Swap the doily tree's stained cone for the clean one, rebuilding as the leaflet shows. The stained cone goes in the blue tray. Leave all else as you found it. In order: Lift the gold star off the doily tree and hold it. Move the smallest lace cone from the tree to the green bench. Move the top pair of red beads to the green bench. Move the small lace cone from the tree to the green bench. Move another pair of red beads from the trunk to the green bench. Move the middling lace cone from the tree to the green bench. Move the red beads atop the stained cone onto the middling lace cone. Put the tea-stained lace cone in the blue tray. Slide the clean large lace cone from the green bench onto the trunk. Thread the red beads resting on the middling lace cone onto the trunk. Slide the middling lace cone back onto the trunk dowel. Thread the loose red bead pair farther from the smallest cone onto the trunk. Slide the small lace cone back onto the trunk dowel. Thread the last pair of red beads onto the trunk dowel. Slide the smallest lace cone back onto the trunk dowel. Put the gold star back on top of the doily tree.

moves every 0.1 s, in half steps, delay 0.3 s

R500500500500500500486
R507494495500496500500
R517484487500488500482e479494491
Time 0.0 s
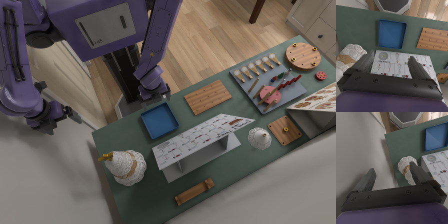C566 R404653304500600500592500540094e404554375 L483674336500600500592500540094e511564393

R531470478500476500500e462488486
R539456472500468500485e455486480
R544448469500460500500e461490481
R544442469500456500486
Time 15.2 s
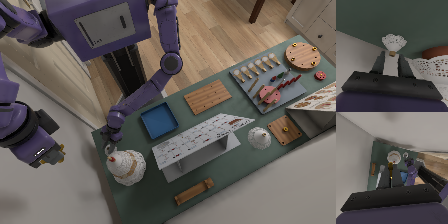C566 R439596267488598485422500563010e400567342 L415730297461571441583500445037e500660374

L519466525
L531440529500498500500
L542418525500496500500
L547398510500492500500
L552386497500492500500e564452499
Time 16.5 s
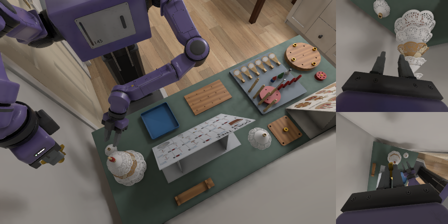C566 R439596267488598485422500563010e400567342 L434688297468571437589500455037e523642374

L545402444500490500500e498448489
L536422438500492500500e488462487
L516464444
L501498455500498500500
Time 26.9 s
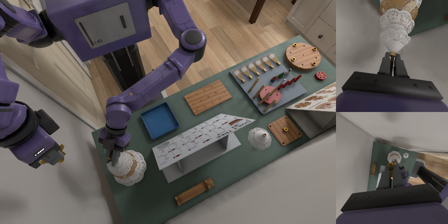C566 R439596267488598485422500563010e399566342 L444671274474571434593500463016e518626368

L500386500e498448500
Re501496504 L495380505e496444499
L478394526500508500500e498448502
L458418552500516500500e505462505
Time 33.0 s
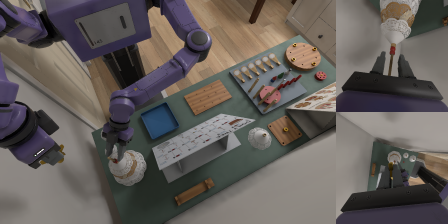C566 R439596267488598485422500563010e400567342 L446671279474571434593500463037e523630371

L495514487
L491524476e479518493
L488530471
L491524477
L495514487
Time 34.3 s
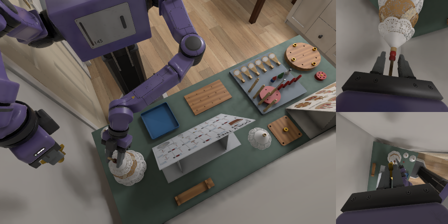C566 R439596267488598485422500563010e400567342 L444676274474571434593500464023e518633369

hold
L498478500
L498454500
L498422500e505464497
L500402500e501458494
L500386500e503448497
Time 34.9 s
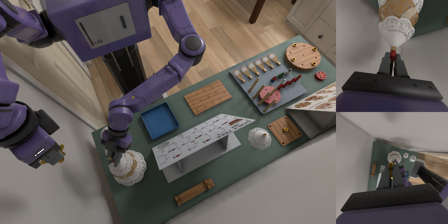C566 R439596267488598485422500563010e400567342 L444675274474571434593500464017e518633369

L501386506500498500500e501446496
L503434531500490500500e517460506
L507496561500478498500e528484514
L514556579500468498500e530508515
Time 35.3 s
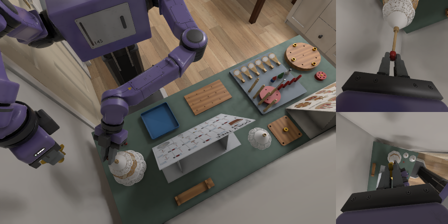C566 R439596267488598485422500563010e400567342 L444658274474571434593500464017e519626368

L514586579500462500500e518526510
L513606572500460500500e507536506
L512612568500458500500e496544501
L511616564500458500500e488550499
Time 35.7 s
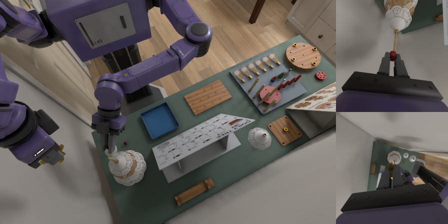C566 R439596267488598485422500563010e400567342 L445657284484571431597500477017e522621370

L509616561500460500500e480554498
L509618555500464500500e474560498
L507620553500468500500e471562500
L506622546500478500500e476562505
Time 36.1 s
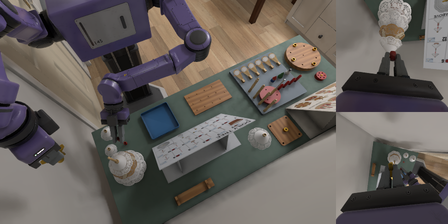C566 R439596267488598485422500563010e400567342 L448677296501570429600500502017e523629371

L505622542e483558511
L505624536e487554514
L505626532502500500500e484554515
L503626525e479552514
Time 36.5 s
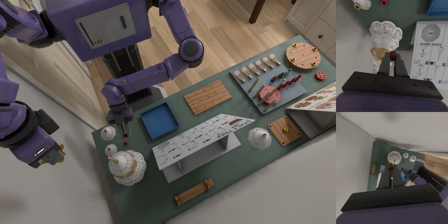C566 R439596267488598485422500563010e400567342 L449698305514570430598500519017e519639371

L502620519e475550513
L500606510e471544510
L501590504
L500564502
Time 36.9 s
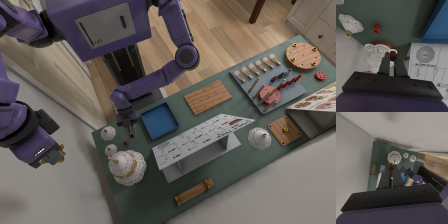C566 R439596267488598485422500563010e400567342 L450720310514571431598500520017e516649373

L502544502500500500500
L500522502
hold
hold
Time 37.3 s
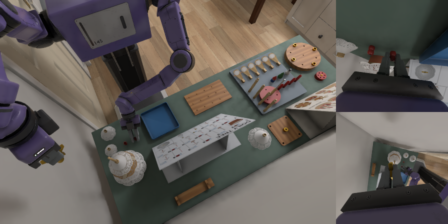C566 R439596267488598485422500563010e400567342 L450736311514571431598500520017e511656375

hold
L500500500500500500500
hold
hold
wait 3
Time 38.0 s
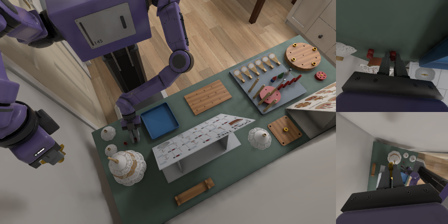C566 R439596267488598485422500563010e400567342 L450737311514570430598500520017e510657375

hold
hold
L500500500500500500520
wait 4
L498490510
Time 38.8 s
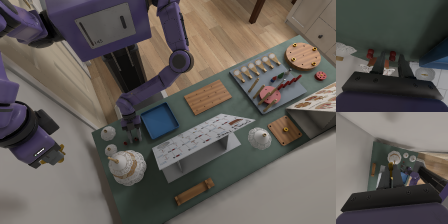C566 R439596267488598485422500563010e400567342 L450737311514570430598500520037e510657375

L495478523
L494454529500504500500
L493428525500508500500
L494406507500516500500
L497390485500522500500e545436489
L500384463500526500500e545426489
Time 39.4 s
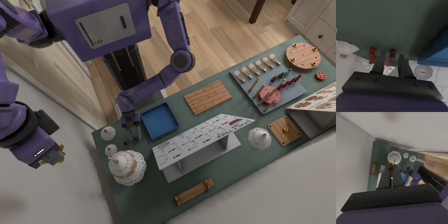C566 R439596267488598485422500563010e400567342 L449734314514570430598500520037e512656375

L500384451502528498500e543420491
L500384445500530498500
L500384443500532500500
L501386439500532500500
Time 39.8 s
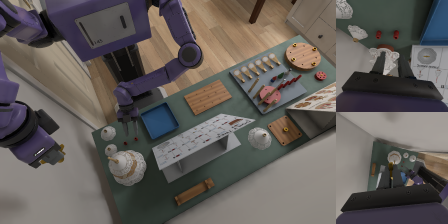C566 R439596267488598485422500563010e400566342 L448716313505570429600500508037e520645374

L499390436500532500500e524426503
L498392432500530500500
L497396428500530500500
L496410423500526500500
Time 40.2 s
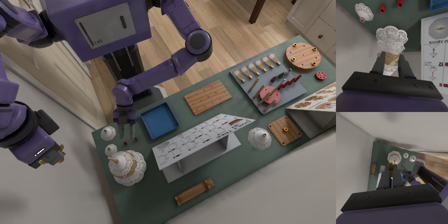C566 R439596267488598485422500563010e400567342 L448696303492571430599500489037e526630372

L493428421500524502500
L489462430500516502500e474490486
L488494444500510500500e471512483
L491516465500504500500e476518487
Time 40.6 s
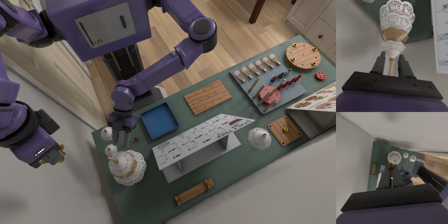C566 R439596267488598485422500563010e400566342 L448677290480571432596500471037e527618372

Le489514494
L499506496
hold
L500500502
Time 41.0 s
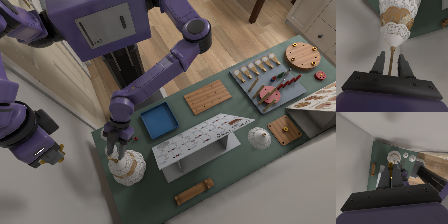C566 R439596267488598485422500562010e400567342 L446673280475571434593500464037e522618370

hold
L495508493
L492520480
L489528473
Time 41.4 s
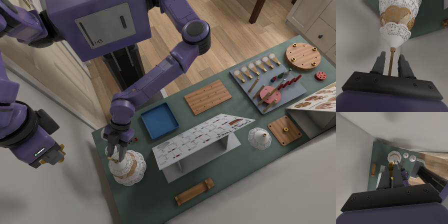C566 R439596268488598485422500563010e400567342 L446674279474571434593500464037e522619369

L489528473
L494518482
L496510491
hold
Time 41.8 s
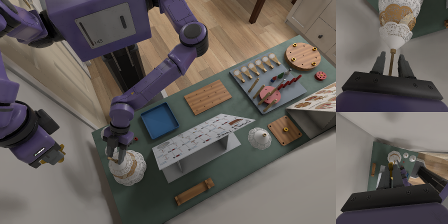C566 R439596267488598485422500563010e400567342 L445677276474571434593500464037e519621368

hold
L500498500500500500464
hold
L500500500
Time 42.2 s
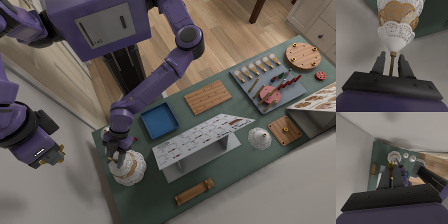C566 R439596267488598485422500563010e400567342 L444680274474571434593500464037e517622367

hold
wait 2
L500476500
L500452500
L498416500e505458503
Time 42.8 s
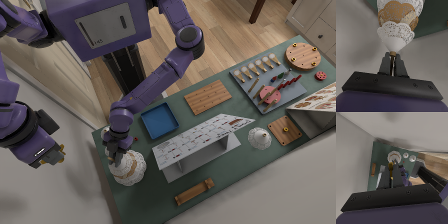C566 R439596267488598485422500563010e400567342 L444680274474571434593500464015e517622367

L498396502e507452506
L500378502e507446508
L500368502e504442509
L500366502500502500500e502442511
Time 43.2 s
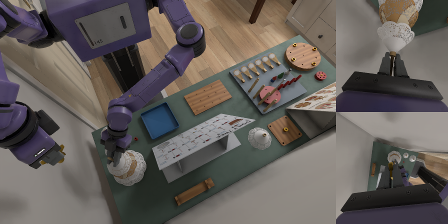C566 R439596267488598485422500563010e400567342 L444673274474571434593500464015e517618367

L496370509500506500500e503446513
L490400545500516500500e522458519
L481438586500528500500e549474531
L477488618500538500500e568498537
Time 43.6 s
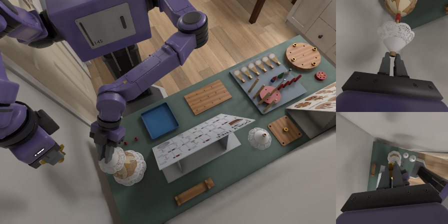C566 R439596267488598485422500563010e400567342 L444650274474571434593500464015e518608369

L476524628500542500500e570518538
L477558624500544500500e563540532
L477578614502546500500e555556528
L478594604502548500500e546566524
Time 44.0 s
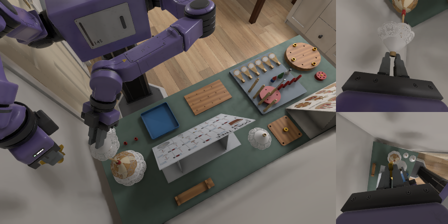C566 R438596267488598485422500563010e400567342 L442637283467571437589500454015e525603374

L480604594502548500500e540574523
L482614584502546500500e531578519
L484622574502542500500e521578517
L486626563500534500500e513578515
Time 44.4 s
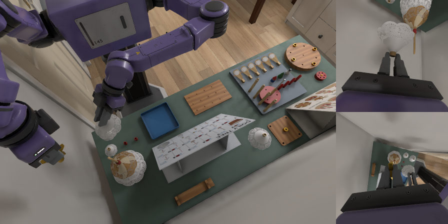C566 R439596268488598485422500563010e400567342 L438646304452570448573499432015e536611379

L489628553500526500500e505576513
L493630543e503574515
L494632536e497572514
L496632528e493574515
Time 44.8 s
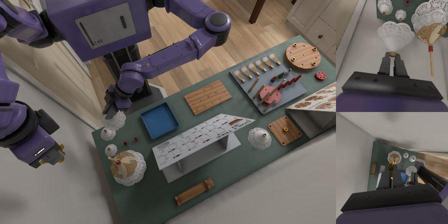C566 R439596268488598485422500563010e400567342 L434669320439571464550500414015e540624382

L495632522e487574514
L497632516e483572515
L497630512e479568514
L501616506e477560511
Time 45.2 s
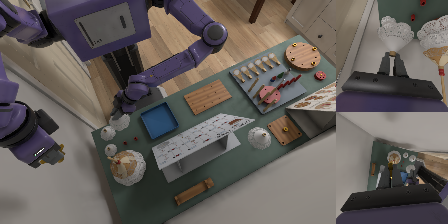C566 R439596267488598485422500563010e400567342 L433692327437571468545500411015e540637385

L501598504e479548510
L502572502e482534506
L502548500e487522503
L500524500
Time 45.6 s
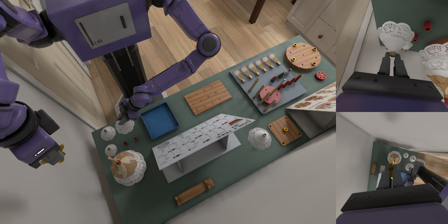C566 R439596267488598485422500563010e400567342 L432715329437571469545500410015e536650387

hold
hold
L500500500500500500521
hold
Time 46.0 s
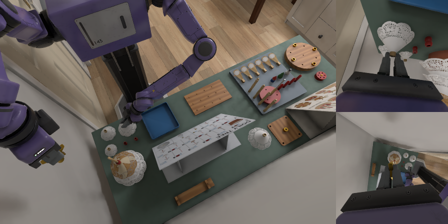C566 R439596267488598485422500563010e400567342 L433726329437571468545500411015e533654388

L500500500
hold
L502498502
L515484507
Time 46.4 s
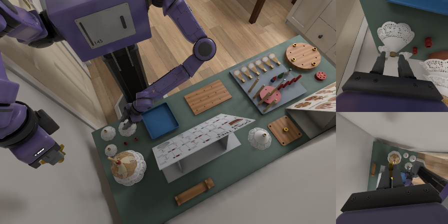C566 R439596267488598485422500563010e400567342 L433726329437571468545500411036e533654388

L528464510
L541438499500492500500
L543420481500482500500
L539406451500470500500e526474512
L532400427500464500500e511476498
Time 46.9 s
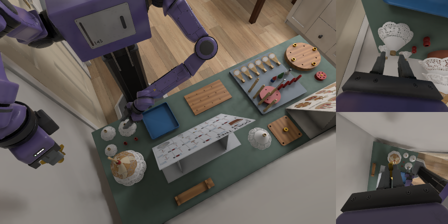C566 R439596267488598485422500563010e400567342 L435723330437571468545500411036e536653389

L524398409500458500500e498478483
L521400402500456500500e486476470
L518404399500454500500e477476462
L516408397500454500500e469474456
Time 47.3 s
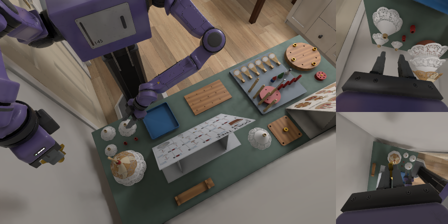C566 R439596268488598485422500563010e400567342 L442708324442571459558500418036e541647391

L515412393500454500500
L512420390498456500500
L507434391498460500500
L500456398498468500500e437480450
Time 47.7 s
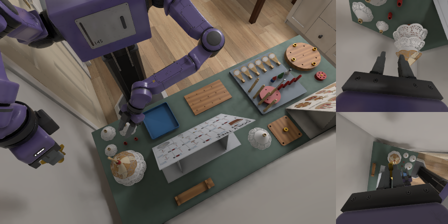C566 R439596267488598485422500563010e400567342 L445691306455571445578500437036e538643385

L495486417500478500500e441496461
L492512443500488500500
L494518470500494500500
L496512489
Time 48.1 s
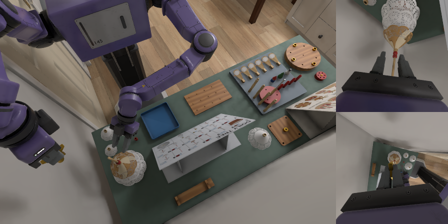C566 R439596267488598485422500563010e400567342 L447679287470571436591500458036e528637375

hold
hold
hold
L494514489
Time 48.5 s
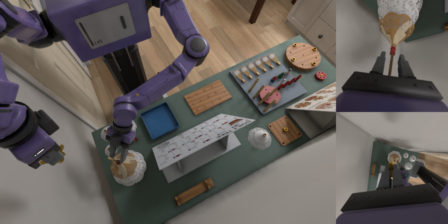C566 R439596267488598485422500563010e400567342 L446680279474571435593500463036e522638372

L491526476
L488530471
L491524476
L493514486498500500500
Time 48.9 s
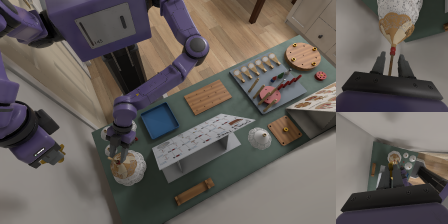C566 R439596267488598485422500563010e400567342 L446681279474571434593500463036e522638372

hold
hold
hold
hold
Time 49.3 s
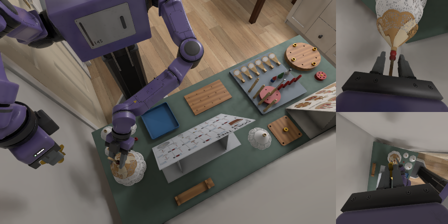C566 R439596267488598485422500563010e400567342 L444685274474571434593500463036e517639370

L500500500500500500464
hold
hold
hold
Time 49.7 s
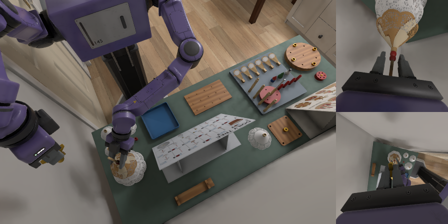C566 R439596267488598485422500563010e400567342 L444686274474571434593500463036e517639370

hold
hold
L500476500
L500450500e505482497
L500416500e509466496
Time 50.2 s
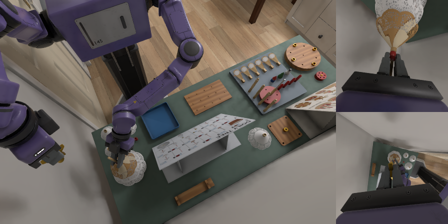C566 R439596267488598485422500563010e400567342 L444686274474571434593500463017e517639370

L500396502e508458493
L500376500e506444491
L499372504e506440493
L497384516500504500500e511446498
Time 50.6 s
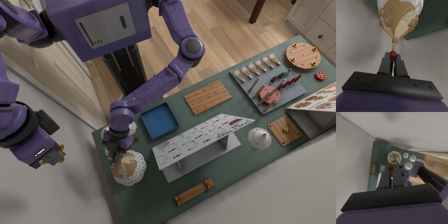C566 R439596267488598485422500563010e400567342 L444679274474571434593500463017e518637370

L492414535500508500500e518460504
L486478563500516500500e533494515
L481538586502524500500e545526526
L481584596502530500500e552552536
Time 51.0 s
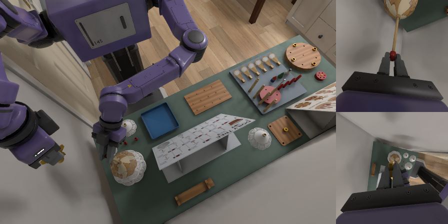C566 R439596267488598485422500563010e400567342 L444655275473570434593500462017e519627368

L481600598502534500500e549560539
L481606596500536500500e544562542
L480606594500536500500e538560543
L480606592500536500500e533558544
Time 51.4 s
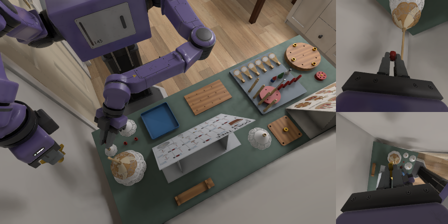C566 R439596268488598485422500563010e400567342 L441660290464570439586500450017e526629372

L481608590502536500500e526552540
L481610588502538500500e522554542
L484612584500536500500
L485616581500534500500
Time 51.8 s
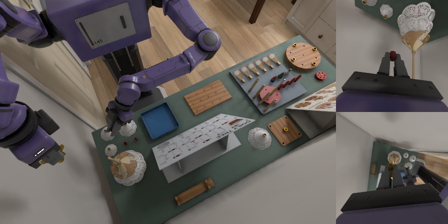C566 R439596267488598485422500563010e400567342 L437679306452570448573500432017e533639380

L485616577500532500500e503544531
L486610565502528500500e497540524
L489602549500524500500e492536517
L496584528500516500500e490526508
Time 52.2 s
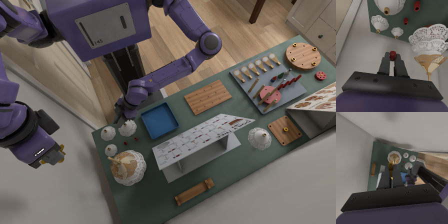C566 R439596267488598485422500563010e400567342 L434699321442570459557500418017e537648387

L499564514e489520504
L499534504e491512502
L500516502e496506501
Le498502500
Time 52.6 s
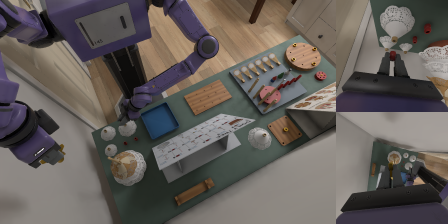C566 R439596267488598485422500563010e400567342 L433716329437570468545500411017e536655390

hold
hold
L500506500
L500514500
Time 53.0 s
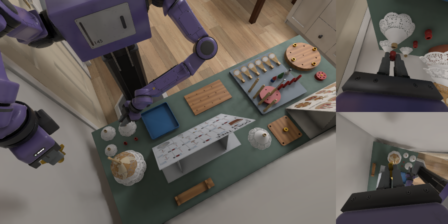C566 R439596267488598485422500563010e400567342 L433720329437570468545500411017e535656391

L500518500
L502516500
hold
hold
hold
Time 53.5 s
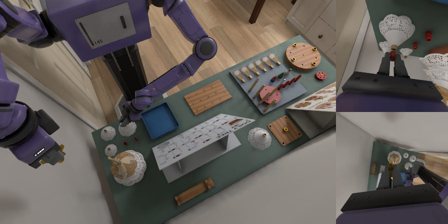C566 R439596267488598485422500563010e400567342 L433722329437570468545500411017e534657391

hold
L500502500500500498520
hold
hold
hold
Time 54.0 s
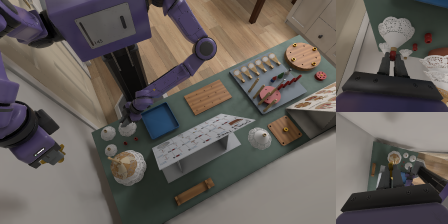C566 R439596267488598485422500563010e400567342 L433723329437570468545500411017e534657391

L507490504
L520476511
L534454505500496500500e535478520
L543432491500488502500e538472523
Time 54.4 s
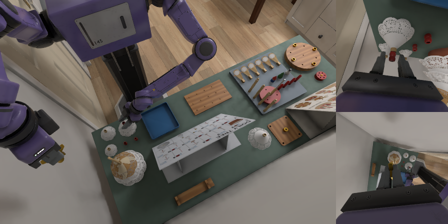C566 R439596267488598485422500563010e400567342 L433723329437571468545500411037e534657391

L543418464500476502500e530472513
L536410436500466500500e515472497
L527410414500460500500e496478479
L521412404500458500500e484480468
